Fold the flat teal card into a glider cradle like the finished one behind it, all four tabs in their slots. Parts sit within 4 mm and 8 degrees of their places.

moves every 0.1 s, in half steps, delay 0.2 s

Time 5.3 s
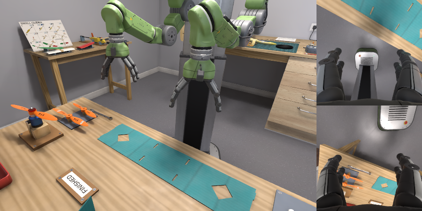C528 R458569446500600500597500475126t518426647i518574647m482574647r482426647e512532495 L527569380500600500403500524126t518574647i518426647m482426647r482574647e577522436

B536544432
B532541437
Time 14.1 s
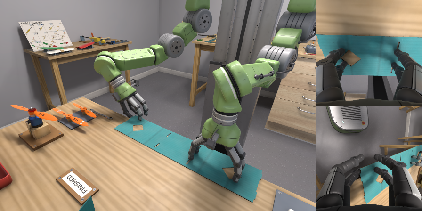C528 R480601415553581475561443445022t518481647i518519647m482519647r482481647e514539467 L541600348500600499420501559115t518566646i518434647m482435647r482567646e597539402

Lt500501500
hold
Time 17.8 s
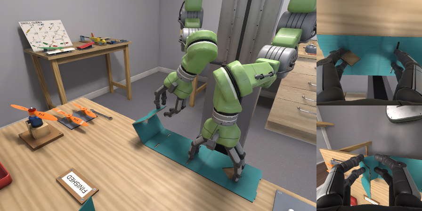C528 R508580394468592523574539445023t518481647i518519647m482519647r482482647e536531456 L541600348500600500420500559115t518566646i518435647m482435647r482566647e596539402

R453474534480500471500r500495499
R441474546479500470500
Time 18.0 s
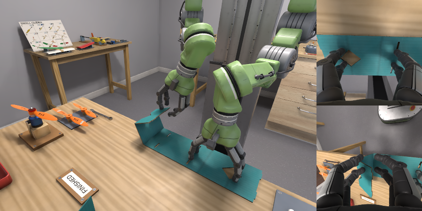C528 R508578394476596517577529443029t518477647i518522647m482523647r482480646e534532460 L541600348500600500420500559115t518566646i518435647m482435647r482566646e596539402

R430472551480500471500r500498500
R425476557481500474500 Li500500501
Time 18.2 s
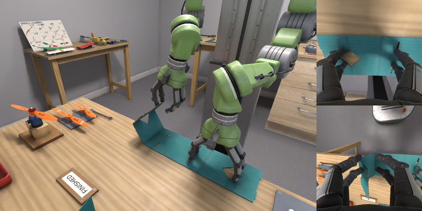C528 R503576398487599509579516442034t518475647i518525647m482525647r482476646e533532465 L541600348500600500420500559115t518566646i518435647m482434647r482566646e596539402

R421486552481500474500
R421500547480500471500 Lr500490503
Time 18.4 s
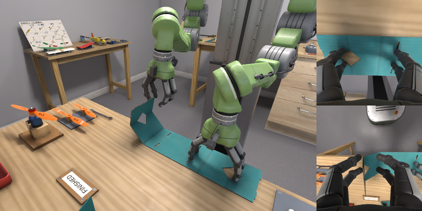C528 R496573404497600502581503441034t518475647i518525647m482525647r482475646e531532469 L541600348500600500420500559115t518566646i518435646m482434647r482566646e596539402

R419512532480500471500r500500501
R421522517480500471500 Li500500499m500501500r500489503
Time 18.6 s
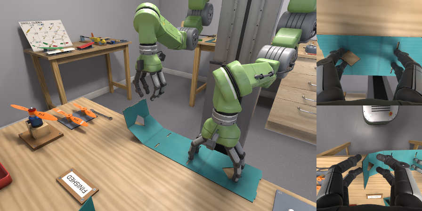C528 R488572409507600494580491441034t518475647i518525647m482525647r482475646e528532469 L541600348500600499420500559115t518566646i518435647m482435647r482566646e596539402

R427538499481500474500
R439552488482502477500
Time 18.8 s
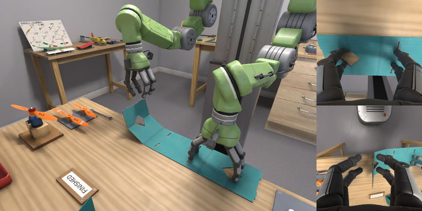C528 R480573412519597487579477443034t518475647i518525647m482525647r482474646e523532468 L541600348500600499420500559115t518566646i518435647m482435647r482566647e597539402

R465556476484502481500
R496546469488500485500
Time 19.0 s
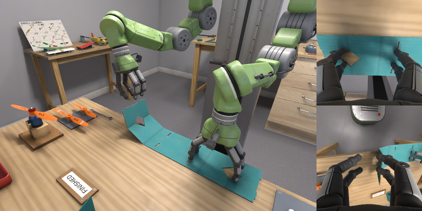C528 R472578411528594480576465445034t518475647i518525647m482525647r482475647e516533466 L541600348500600500420500559115t518566646i518435646m482435647r482566647e597539402

R524520465494500491500
R543492465495502497500
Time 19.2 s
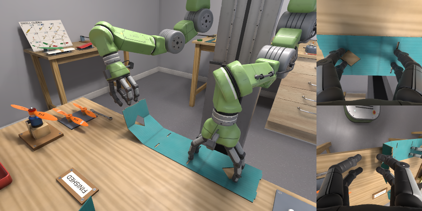C528 R469584408535590475573457447034t518475647i518525647m482525647r482475647e512536464 L541600348500600500420500559115t518566646i518435646m482434646r482566647e597539402

R550476465e524498499 Le500506504
R553472465500500500500 Li500500501
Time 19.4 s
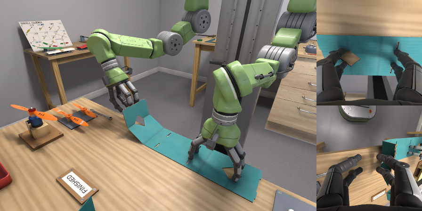C528 R472585405538588473571453448034t518475647i518525647m482525647r482475647e514537464 L541600348500600500420500559115t518566646i518435646m482434646r482565647e597539402

R552478462
R555486461
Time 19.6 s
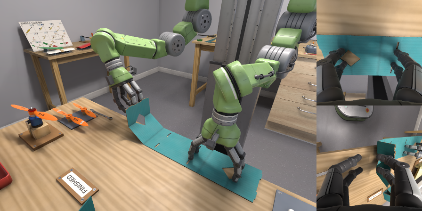C528 R477582401538588472571453447034t518475647i518525647m482525647r482475647e516536464 L541600348500600500420500559115t518566646i518435646m482434646r482566647e597539402

R555494461
R556500459501500503500
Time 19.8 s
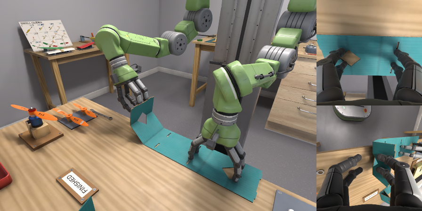C528 R483580397538588472571453447034t518475647i518525647m482525647r482475647e518536463 L541600348500600500420500559115t518566646i518435647m482435646r482566647e597539402

R557506458505500508500
R558510461509500513500m500501500
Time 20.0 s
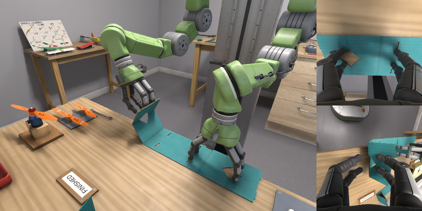C528 R488579393537588472571453447034t518475647i518524647m482524647r482475647e520537462 L541600348500600500420500559115t518566646i518434647m482435647r482565647e597539402

R553514465514500518500i500501500
R546516468519500526500 Li500500499
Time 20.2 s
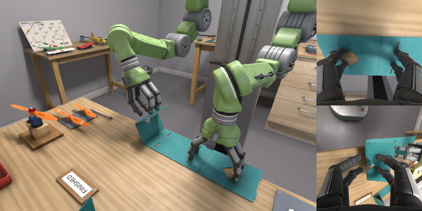C528 R494580389534590474573457446034t518475647i518524646m482524646r482475647e522538461 L541600348500600500420500559115t518566646i518434647m482435647r482565647e597539402

R536512473521500530500i500501500
R526512481521500530500
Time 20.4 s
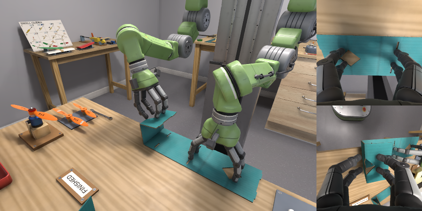C528 R499582385528594480576466444034t518475647i518525646m482525646r482475647e525538459 L541600348500600500420500559115t518566646i518435647m482435647r482565647e597539402

R517510487520500529500
R513510491517500525500
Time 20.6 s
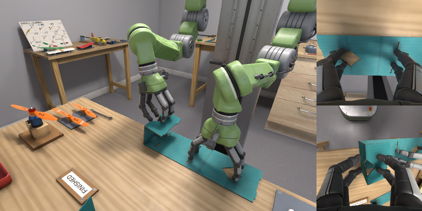C528 R502583383517598488579479442035t518475647i518526646m482526646r482475647e526537457 L541600348500600500420500559115t518566646i518435646m482435647r482566647e596539402

R507508497509500515500 Li500500501
R503504499504500505500m500499500
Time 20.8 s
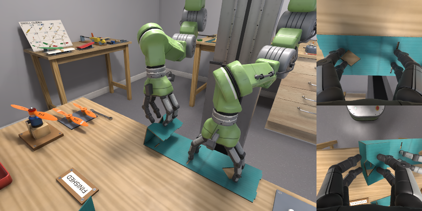C528 R503584382507600494580491441035t518475647i518526646m482526646r482475647e528537454 L541600348500600500420500559115t518566646i518435646m482435647r482566647e596539402

hold
R499502502i500499501 Lm500500501
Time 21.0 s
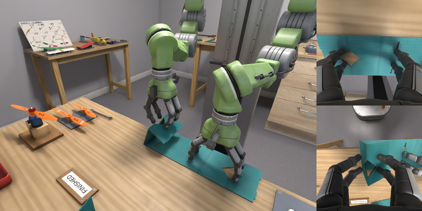C528 R504584382503600497580496441035t518475647i518526646m482526647r482475647e528536454 L541600348500600500420500559116t518566646i518434646m482435647r482566647e596539402

R499504502502500501500
R502506501506500509500m500498500 Lm500499501
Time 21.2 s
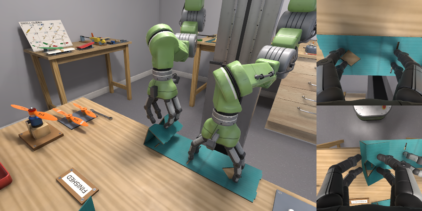C528 R504584381503600498580496441035t518475647i518526646m482526646r482475647e528536454 L541600348500600500420500559116t518566646i518434647m482435647r482566647e596539402

R504512498513500517500i500498500 Lm500499500
R508520495517500522500m500499500
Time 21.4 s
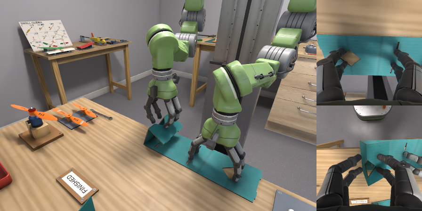C528 R503585382502600498580498441036t518475647i518526647m482526647r482475647e529536453 L541600348500600500420500559116t518566646i518434647m482435647r482566647e596539402

R509528494517500525500i500498500
R510532495515500521500
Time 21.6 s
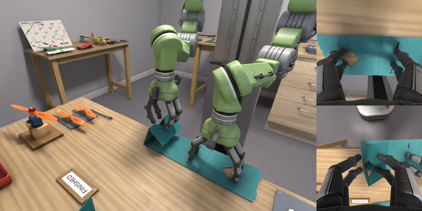C528 R504586381495600504580506441035t518475647i518526647m482525647r482475647e530536451 L541600348500600500420500559115t518566646i518434647m482435647r482566647e596539402

R507534497512500515500
R503532499506500509500i500499500 Lm500499499
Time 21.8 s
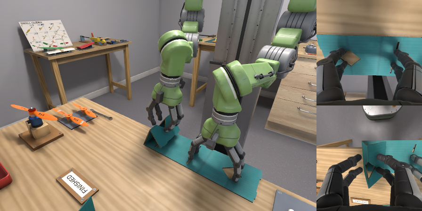C528 R505589381486599510579517441035t518475647i518525647m482525647r482475647e531536448 L541600348500600500420500559115t518566646i518435647m482435647r482566647e596539402

R502530501 Lr500489502
R502526501t500501499 Lm500498499
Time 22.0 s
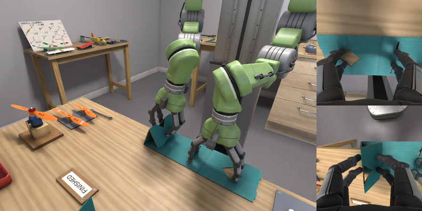C528 R505592380482597514578523442034t518474647i518525647m482525646r482475647e532536447 L541600348500600500420500559115t518566646i518435647m482435647r482566647e596539402

R500520500500500500500 Lm500499500
R500514500r500501499
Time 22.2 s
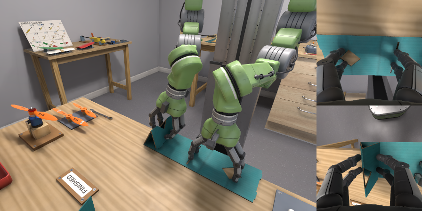C528 R505595380481597514578524442034t518474647i518525647m482525647r482474647e532537447 L541600348500600500420500559116t518566646i518434647m482435646r482566646e597539402

Ri500499499r500503499
Rt500506499i500492498m500493499r500509498 Lm500501500r500488503
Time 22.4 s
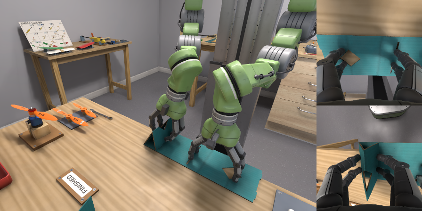C528 R505596380480597514578524442036t518473647i518525647m482525646r482473647e532537447 L541600348500600500420500559116t518566646i518434647m482434646r482566646e597539402

Rt500511497i500485495m500486496r500517496
R501506503t500516495i500479493m500479493r500523493 Li500500499
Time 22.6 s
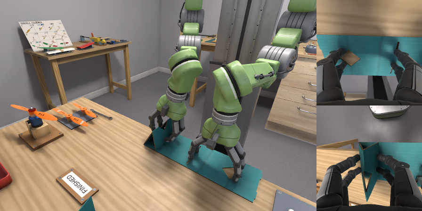C528 R505596380480597514578524442036t518473647i518525646m482525646r482473647e532538447 L541600348500600500420500559116t518566646i518434647m482434646r482566646e597539402

Ri500482494m500482494
Ri500488496m500489496
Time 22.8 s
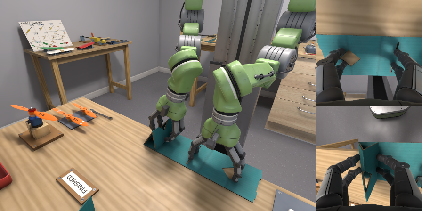C528 R505596380480597514578525442030t518474646i518520645m482521646r482474646e532538447 L541600348500600500420500559116t518566646i518434647m482434646r482566646e597539402

R504506500i500491497 Lr500489503
R502508501 Li500500501
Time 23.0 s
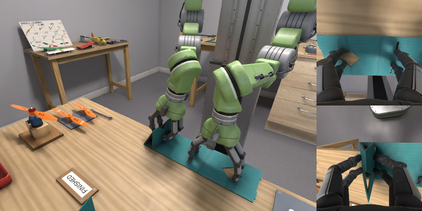C528 R504596381480597514578525442023t518477645i518516644m482516644r482477646e532538447 L541600348500600500420500559116t518566646i518434646m482434646r482565646e597539402

R501508503 Lm500501501
R500510504
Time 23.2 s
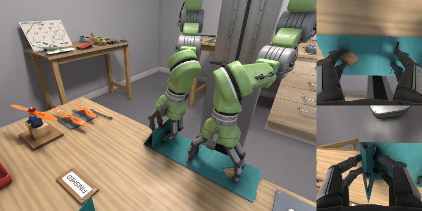C528 R504596381480597514578525442023t518477645i518516644m482516644r482477645e532538447 L541600348500600500420500559116t518566646i518434646m482434646r482565647e597539402

hold
R501510503
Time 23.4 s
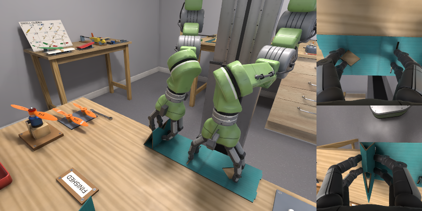C528 R504596381480597514578524442023t519478645i518517644m482517644r482478645e532538447 L541600348500600500420500559116t518566646i518434647m482434647r482565647e597539402

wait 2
R501504503t500505499i500494499m500495499r500509498 L508504503
R501500503t500499500i500499500m500499500r500501500 L511492502t500497500i500502499m500502500r500491501
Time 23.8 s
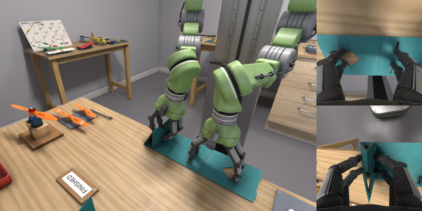C528 R504596381480597514578524442023t519478645i518517644m482517644r482478645e532538447 L541600348500600500420500559115t518566646i518435647m482435647r482566647e596539402

Ri500501500m500501500r500499500 L516480501498500499500t500491500i500508500m500508500r500491500
R501500503499500497500t500498500i500501500m500501500r500498500 L521470501501500503500t500488501i500511500m500511500r500491499
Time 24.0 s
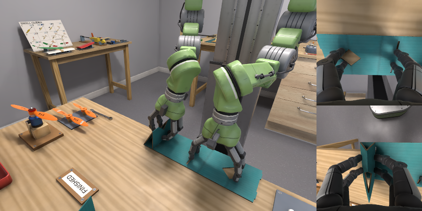C528 R504596381480597514578524442024t519477645i518518645m482518645r482478646e532538448 L542599348501600500419501559114t518565646i518435647m482435647r482560648e597539402

R499498502492500490500t500498500i500502500m500502500r500498500 L533470504507500507500t500490500i500512500m500511500r500492499
R496494502486500482500t500498500i500503500m500503500r500498500 L541474502513500513500t500493500i500512500m500511500r500490499
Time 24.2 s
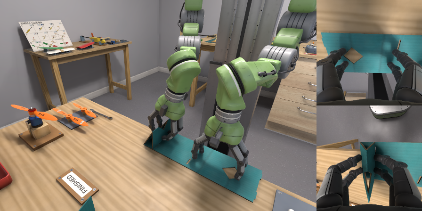C528 R504596381481597514578524442026t519476645i518518645m482518645r482476646e532538448 L544596348500600500419500559101t518558647i518441647m482441647r482555647e599539403

R493492503483500475500t500496500i500504500m500504500r500497500 L547482501517500515500t500495500i500512500m500511500r500489500
R490492501480500471500t500497500i500506500m500506500r500497500 L547484501518500516500t500495500i500512500m500511500r500488500
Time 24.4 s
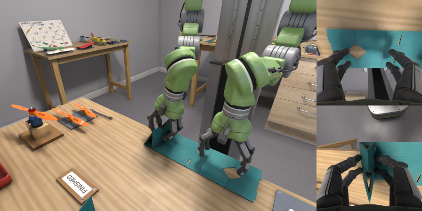C528 R504596381487599510579516441029t519475645i518520645m482520645r482475646e531539450 L548593348495600505420493559088t518552647i518448647m482448647r482550647e602539404

R491492499478500472500i500507501m500507501r500497500 L547488501518500516500t500494500i500512500m500511500r500488500
R493492500478500472500t500499501i500507502m500506502r500497501 L546492498518500516500t500492500i500512500m500512500r500488500
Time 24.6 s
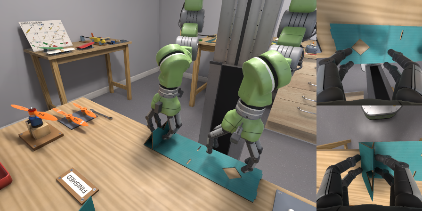C528 R503595381497600503580504441034t519472645i518522645m482522645r482473646e529539452 L553592349489599511420485558078t518550647i518455647m482455647r482543647e605538404

R492492502479500473500t500499501m500505502 L545494495517498515500t500491500i500512500m500512500r500488500
R492494502480500471500t500499501i500503501m500503501 L545496495518498513500t500491500i500512500m500512500r500488500
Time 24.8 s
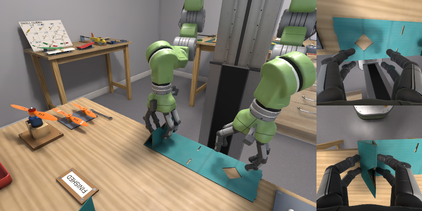C528 R503595380507600495580491441039t519472645i518527646m482527646r482472646e528541455 L558591348483597517421476557067t518545647i518462647m482461647r482536647e607538404

R493494500481500474500 L546498494519498514500t500490500i500512500m500512500r500488500
R493494500483500478500t500502500i500497500m500497500r500503500 L547502489518498516500t500488500i500512500m500513500r500495500
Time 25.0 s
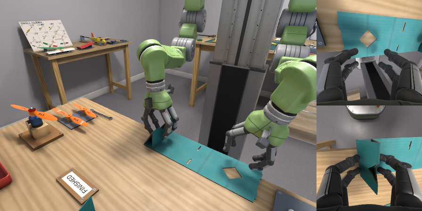C528 R502594380517598488579479442042t519471646i518529647m482529647r482470647e526541456 L562590348478595523422468555054t518540647i518469647m482468647r482529647e609538403

R496498502490500486500t500508500i500491500m500491500r500508500 L546506486518498513500t500488500i500505500m500506500r500495500
Rt500503500i500498500m500498500r500502500 L545508485518498513500t500488500i500505500m500506500r500496500
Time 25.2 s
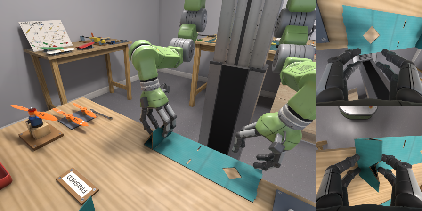C528 R501593380525595481576469443042t519471646i518529647m482529647r482471647e525542457 L567590347472591530424460552041t518533647i518476647m482475647r482523647e611537401

R502502501t500505499i500493498m500493498r500508498 L543510484516498512500t500498499i500504499m500505499r500495499
Rt500502500i500498500m500498500r500502500 L541514488514498511500t500495498i500512496m500512496r500488496
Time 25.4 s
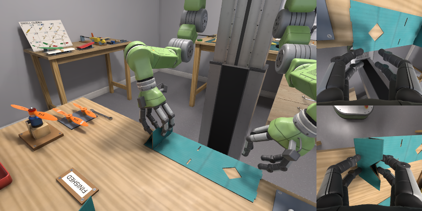C528 R501593380527594480576466444032t519476646i518524647m482524647r482475647e524542458 L571591345467588535426453548030t518525647i518479647m482478647r482521647e612536398

R502502501t500504500i500496500m500495500r500504500 L532518490511498509500t500496500i500501500m500501500r500499500
Rt500499501i500501501m500501501r500499501 L521522492508500505500t500495500i500504499m500505499r500496499
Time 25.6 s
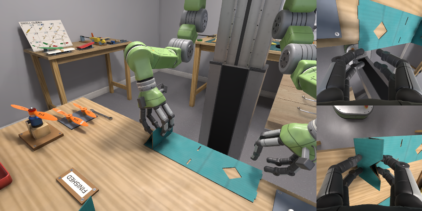C528 R501593379527594480576466444030t519477646i518523646m482523646r482477646e524542458 L576592344463584540428447545025t518524646i518483646m482483646r482517646e613536395

R501502503t500504499i500493498m500493498r500507498 L508526498505500503500t500501501i500495502m500495502r500505502
R501504503t500509497i500485495m500485495r500515495 L500526504t500500501i500498501m500498501r500502501
